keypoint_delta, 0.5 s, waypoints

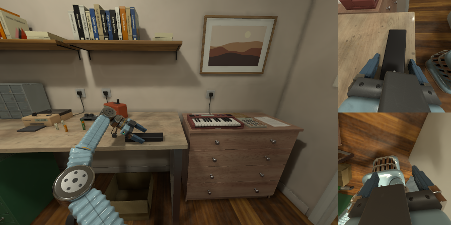R 493 289 -30, 0 100 0, 52 0 -85, 94. L -156 344 593, 76 63 18, 3 24 -97, 82. Camera 374, 0 32 95, 100 0 0

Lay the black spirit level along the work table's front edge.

R500500500501500499501500499 L489470492503501489501495512
